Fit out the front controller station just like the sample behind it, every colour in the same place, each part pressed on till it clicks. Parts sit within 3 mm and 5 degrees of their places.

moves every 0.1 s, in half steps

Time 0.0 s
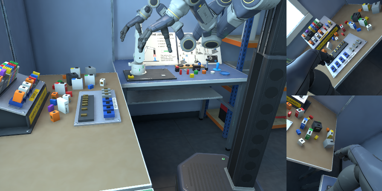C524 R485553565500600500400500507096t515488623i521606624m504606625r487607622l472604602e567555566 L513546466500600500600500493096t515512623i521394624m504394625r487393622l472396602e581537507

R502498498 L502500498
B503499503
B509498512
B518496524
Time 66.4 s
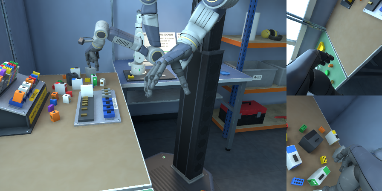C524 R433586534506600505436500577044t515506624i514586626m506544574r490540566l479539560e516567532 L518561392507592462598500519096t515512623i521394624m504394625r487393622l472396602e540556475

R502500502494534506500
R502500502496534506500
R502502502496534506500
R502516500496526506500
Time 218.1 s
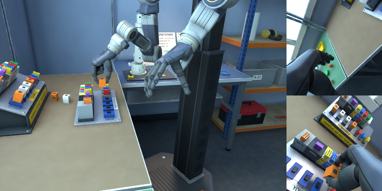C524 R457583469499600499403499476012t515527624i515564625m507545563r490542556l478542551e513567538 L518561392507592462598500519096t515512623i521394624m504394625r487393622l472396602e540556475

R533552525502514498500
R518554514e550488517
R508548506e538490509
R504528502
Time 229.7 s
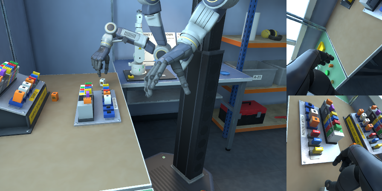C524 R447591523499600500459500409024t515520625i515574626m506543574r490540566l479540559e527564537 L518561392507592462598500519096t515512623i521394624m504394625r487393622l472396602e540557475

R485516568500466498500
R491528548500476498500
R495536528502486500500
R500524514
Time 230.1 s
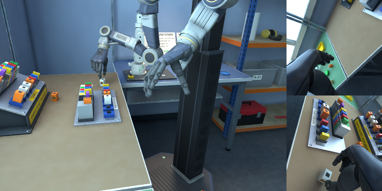C524 R445597532499600499475499403024t515520625i515574626m506543574r490540566l479540559e515567530 L518561393507592462598500519096t515512623i521394624m504394625r487393622l472396602e540557475

R502506504502498500500
hold
hold
R500516500
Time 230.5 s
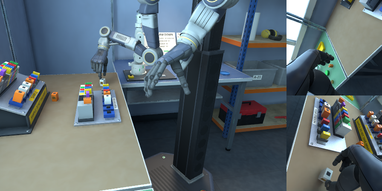C524 R445597532500600500475500403024t515520625i515574626m506543574r490540566l479540559e514567530 L518561393507592462598500519096t515512623i521394624m504394625r487393622l472396602e540557475

R500532502t500505500i500495500
R502536502t500506500
R502532500500500500500i500495500
R502518500t500505500i500494500
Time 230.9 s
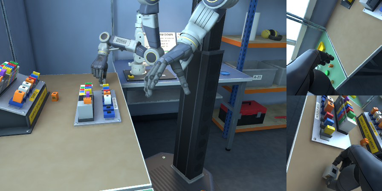C524 R445605533500600500475500403016t515525625i515569626m506543574r490540566l479540559e516567531 L518561393507592462598500519096t515512623i521394624m504394625r487393622l472396602e540557475

Rt500505500
R502498500t500505500i500494500
Rt501507498i501492498m500501499
Rt502520493i503479493m500500497r500501498l500500498
R502494500t503533486i505468485r500500497
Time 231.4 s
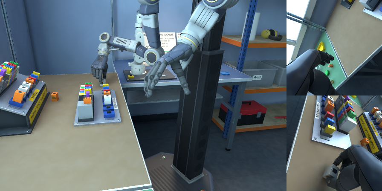C524 R445605533500600500475500403012t515528624i515565626m506544573r490540565l479540559e516567531 L518561393507592462598500519096t515512623i521394624m504394625r487393622l472396602e540557475

R504470496500502500500t504536484i506466483m500500497l501500497
R504444490500504500500i506465483m500500497r500500497
R509430468500512500500m500500497r500500497l501500498
R517430444500522500500m500500497l500500498
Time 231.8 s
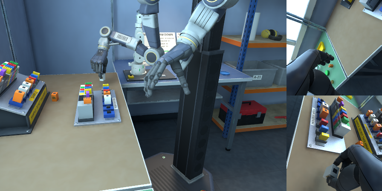C524 R445595529500600500470500404010t515529624i515565625m506543569r491540562l479540556e517567532 L518561393507592462598500519096t515512623i521394624m504394625r487393622l472396602e540557475

R520446426500530500500m500500497r499500497l500500498
R522462416500534500500
R524474411500534500500m500500497r500501497l500501498
R522482412498534500500
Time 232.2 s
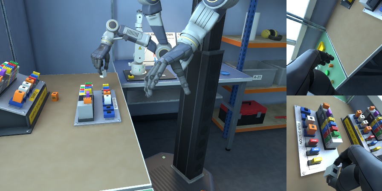C524 R450586511500600501448501414010t515529624i515565625m507543566r490540559l479540553e531563541 L518561393507592462598500519096t515512623i521394624m504394625r487393622l472396602e540557475

R522490412498536500500
R522494412498536500500m500501498r499501499l500501499
R522496412498534502500
R522498412500534502500
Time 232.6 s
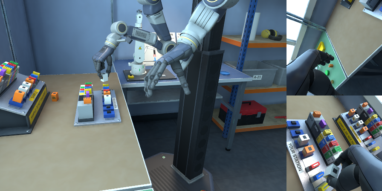C524 R454584494501600500430501429011t515529624i515565625m507544564r490541557l478541552e533560548 L518561392507592462598500519096t515512623i521394624m504394625r487393622l472396602e540557475

R522498412500536500500m500501499r500501499l500501499
R522498412498536500500
R522500414498534500500
R522500414500534500500
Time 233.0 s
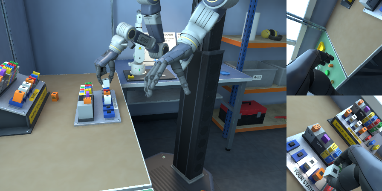C524 R460584472500600500412500452011t515529624i515565625m507545562r490542556l478542551e521565545 L518561392507592462598500519096t515512623i521394624m504394625r487393622l472396602e540557475

R522500414500536500500
R520504416500534500500
R517516430498528500500
R515528450498522500500
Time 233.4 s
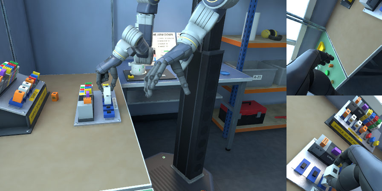C524 R464586453500600500403500475011t515529624i515565625m507545562r490542556l478542551e502568531 L518562392507592462598500519096t515512623i521394624m504394625r487393622l472396602e540557475

R509538474500512500500
R504542494
R502528502
hold
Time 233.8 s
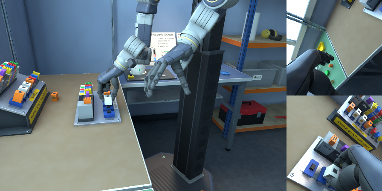C524 R465594450500600501402500480011t515529624i515565625m507545562r490542556l478542551e501568530 L518561392507592462598500519096t515512623i521394624m504394625r487393622l472396602e540557475

hold
hold
R502504502498500500500
R504512502498500502500
R502516502
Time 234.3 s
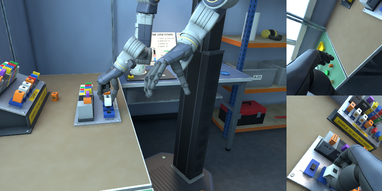C524 R465596450499600499402499481011t515529624i515565625m507545562r490542556l478542551e501568531 L518562392507592462598500519096t515512623i521394624m504394625r487393622l472396602e540557475

R502518502
R502520502
R502526502
R500532502
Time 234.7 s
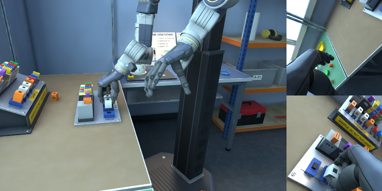C524 R465598450499600499402498480011t515529624i515565625m507545562r490542556l478542551e502568531 L519561393507592462598500519096t515512623i521394624m504394625r487393622l472396602e540557475

R500534502
R502532502
hold
hold
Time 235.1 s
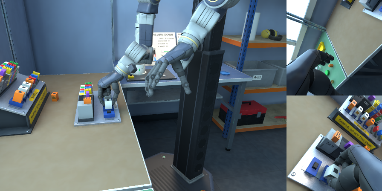C524 R465599450498600498402498481011t514528624i515564625m507545562r490542556l478542551e503568532 L519561393507592462598500519096t515512623i521394624m504394625r487393622l472396602e540556475

R502516502
R502506500t504528490i505474489r500501500
R502504500t501510498i502490498
R502502500t500499500i500501500r500499500
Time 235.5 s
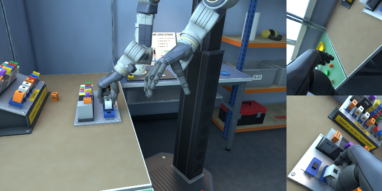C524 R465599450499600499402499481012t514527624i515564625m507545562r490543556l478542551e502568531 L518562392507592462598500519096t515512623i521394624m504394625r487393622l472396602e540557475

Rt500498500i500502500r500499500
R502502500t500497500i500503500
Rt500497500i500503500
R502494502t501493500i500507500m500499505r500500503l501498502
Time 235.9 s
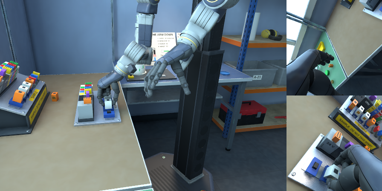C524 R465599450499600499402499480017t514524624i515568625m507545562r490542556l478542551e502568531 L518561392507592462598500519096t515512623i521394624m504394625r487393622l472396602e540557475

R502468502t501495500m500498507r500499504l501497504
R500442502i500504500m500499508r500499507l500499504
R484428508502490500500m500500506l500499503
R466428517504478500500m500500505r500500504
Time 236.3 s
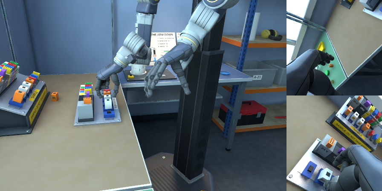C524 R463588451499600500403499477024t515519624i515574625m507544571r490541563l478540555e500568529 L518561392507592462598500519096t515512623i521394624m504394625r487393622l472396602e540557475

R452448523504470502500l500500502
R447472527506468502500r500500502l500500502
R445486527506466504500t500501500
R443492527506466504500l500500502
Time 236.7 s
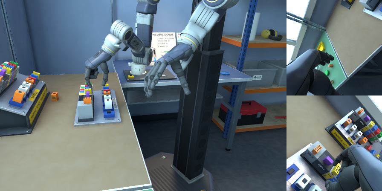C524 R451581456497600504411499454024t515519624i515574625m507543574r490541565l478540558e501568530 L518561392507592462598500519096t515512623i521394624m504394625r487393622l472396602e540557475

R443496527504466504500
R445498527504466504500
R447498527506466504500
R445498527504464506500l501499501
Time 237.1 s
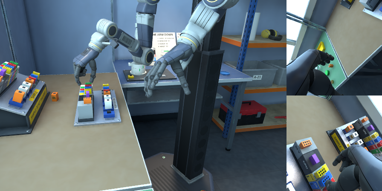C524 R439580462494600507426500433024t515520624i515574625m507543574r490541566l478540559e501568530 L518561392507592462598500519096t515512623i521394624m504394625r487393622l472396602e540557475

R445500527504464506500
R445500527504466504500
R445498527504466506500
R447500527504466506500
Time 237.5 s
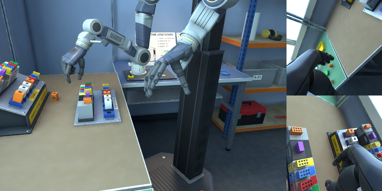C524 R425580468488599507446500416024t515520624i515574625m507543574r490541566l479539560e496567528 L518561392507592462598500519096t515512623i521394624m504394625r487393622l472396602e540557475

R447502529502466506500
R445504529502466506500
R445508527502464506500
R447512527502464506500
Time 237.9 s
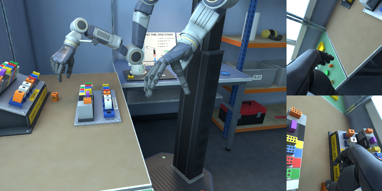C524 R412581474483598505471500404024t515520624i515574625m507543574r490541566l479539560e486565527 L518561392507592462598500519096t515512623i521394624m504394625r487393622l472396602e540557475

R449520527502466506500
R449528527502468506500
R456538523500474506500
R466548517500480506500
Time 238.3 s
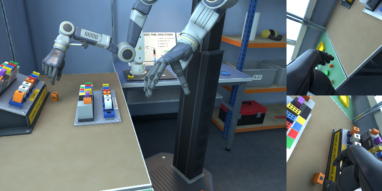C524 R401588479478598501494500400024t515520624i515574625m507543574r490541566l479539560e478563528 L518561393507592462598500519096t515512623i521394624m504394625r487393622l472396602e540557475

R480550510500486504500
R492544506
R500526502500498502500
R504508500
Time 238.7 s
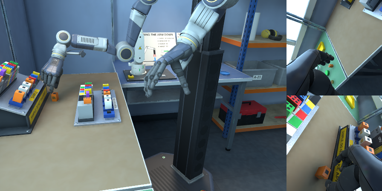C524 R398597481476597500501500400024t515520624i515574625m507543574r490541566l479539560e477562528 L518561393507592462598500519096t515512623i521394624m504394625r487393622l472396602e540557475

hold
hold
R502516498
R504532498t500503500i500496500
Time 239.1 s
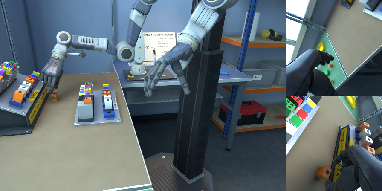C524 R398599480476597500501500400024t515520624i515574625m507543574r490541566l479539560e478563528 L518561393507592462598500519096t515512623i521394624m504394625r487393622l472396602e540557475

R504534498t500504500
R502530500i500495500
R502516500t500503500i500495500
Rt500503500i500495500
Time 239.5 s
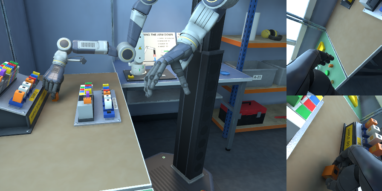C524 R398605480476597500501500400017t515524624i515569625m507543574r490541566l479539560e479563528 L518561393507592462598500519096t515512623i521394624m504394625r487393622l472396602e540557475

R502498500t500503500i500495500
Rt500503500i500495500
Rt501505499i501494498
Rt502518495i503481494m500500498r500500498l500501498
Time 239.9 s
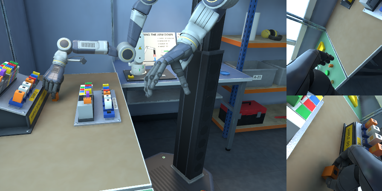C524 R398605480476597500501500400013t515526624i515565625m507543574r490541566l479539560e479563528 L518561392507592462598500519096t515512623i521394624m504394625r487393622l472396602e540557475

Rt503531489i505470487m500500497r500500497l501500497
R502494500t504535486i506468485m500500497l501500497
R504468498500502500500t504535485i506467484m500500497r500500497l501500497
R508438496500504500500m500500497r500500497
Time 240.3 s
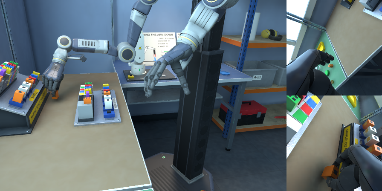C524 R398601480476597500500500400011t515527624i515564625m507544570r490540562l479539556e479563528 L518561393507592462598500519096t515512623i521394624m504394625r487393622l472396602e540557475

R522418488500512500500i506467484m500500497l500500498
R538410479500520500500m500500497r500500497l500500498
R551422471500528500500
R559442463500534498500t504534486m500500497r500501497l500501498
